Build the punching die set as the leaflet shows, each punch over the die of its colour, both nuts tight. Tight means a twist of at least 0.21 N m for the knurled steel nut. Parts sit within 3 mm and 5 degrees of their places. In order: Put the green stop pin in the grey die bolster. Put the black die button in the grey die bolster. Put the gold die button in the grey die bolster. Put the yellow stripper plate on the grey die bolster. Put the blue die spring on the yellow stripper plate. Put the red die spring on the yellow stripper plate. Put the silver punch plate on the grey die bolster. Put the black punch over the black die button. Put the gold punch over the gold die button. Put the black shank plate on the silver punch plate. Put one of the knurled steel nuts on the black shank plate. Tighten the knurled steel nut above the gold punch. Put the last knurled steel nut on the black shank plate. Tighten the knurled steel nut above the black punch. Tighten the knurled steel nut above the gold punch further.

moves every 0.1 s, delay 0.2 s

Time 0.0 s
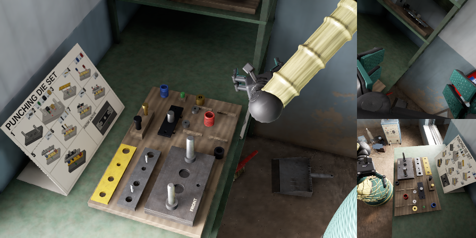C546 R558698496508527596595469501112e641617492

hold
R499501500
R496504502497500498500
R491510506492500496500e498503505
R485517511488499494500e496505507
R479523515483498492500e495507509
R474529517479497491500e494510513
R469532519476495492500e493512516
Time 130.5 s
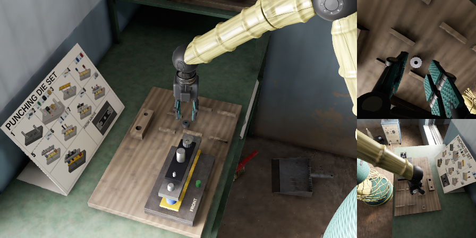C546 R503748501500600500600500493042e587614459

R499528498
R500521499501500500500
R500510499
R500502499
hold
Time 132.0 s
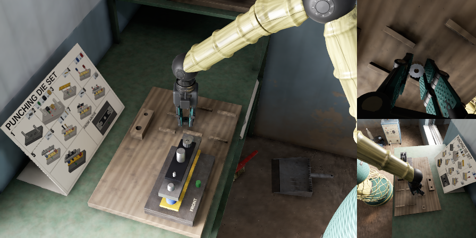C546 R503753501500600501600500494024e584616460

R498449484500494500500e523485484
R497458472499490499500e521487483
R496468460499486499500
R494478452500483500500
R494484449500482500500
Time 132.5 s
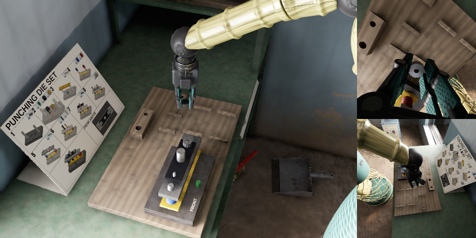C546 R502727494500600501600500502024e597607451

R494486449500481500500e509494487
R494487449499481500500e507495488
R494487448499481500500
R494487448499481500500
R494488448499482500500
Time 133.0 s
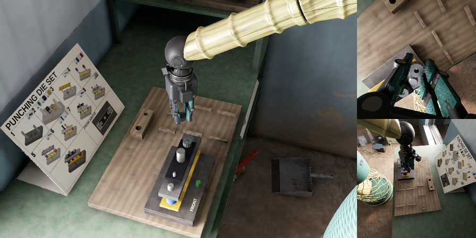C546 R499717467500600501593499536024e603603443

R494488448499482500500e502498490
R494487449500481500500e500498489
R494490449500481500500e498499492
R495504453499483499500e492502494
R496519460499486499500e486504495
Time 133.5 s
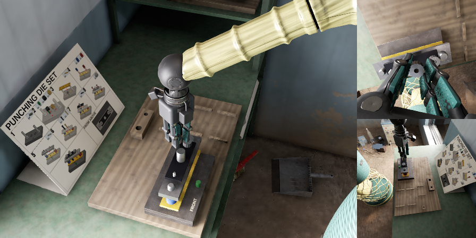C546 R496710438500600501575499566024e605601437

R497526475499491500500e485505498
R498524490e488504501
R500514499e493503503
R500505501e498501501
hold
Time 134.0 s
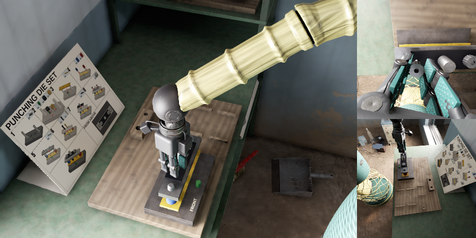C546 R494719421501600501560499580024e599603434

hold
R501502500
R501504501
R500504500
R500504500
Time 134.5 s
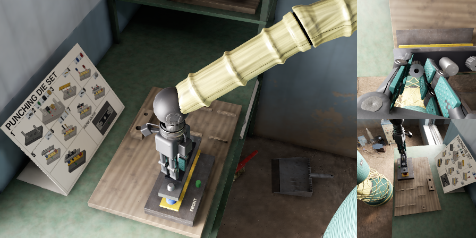C546 R494720421500600501560499580024e599603434

R500504500
R500504500
R500505500
R500506499500503500500
R500504499500521500500
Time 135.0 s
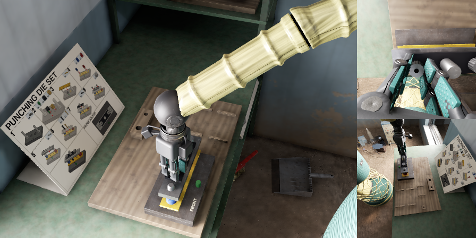C546 R494723421500600501560499580024e597604434

R500501500500541500500e500496455
R500501500500551500500
R500501500501553500500
R500500500501550500500
R500500500501547500500e498504463
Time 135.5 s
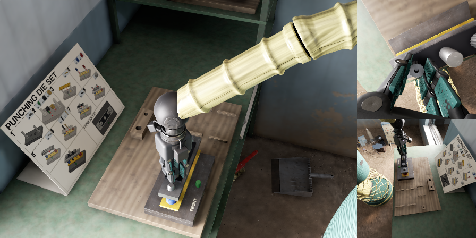C546 R494724421500600500591500540024e597603420

R500500500501546500500e499502484
R500500500500545500500e500501497
R501500500500545500500e500500499
R501500500500546500500e500500500
R501500500500545500500e499500502
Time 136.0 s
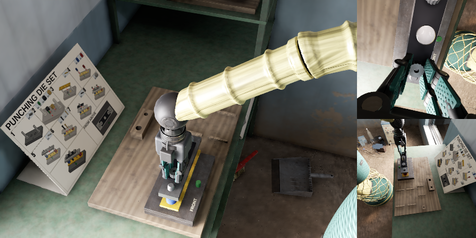C546 R494724421500600500588500453024e596604405

R501500500500545500500e499500500
R501500500500546500500e499501498
R501500500500545500500e499501497
R501500500500545500500e500500501
R501500500500546500500e500500502
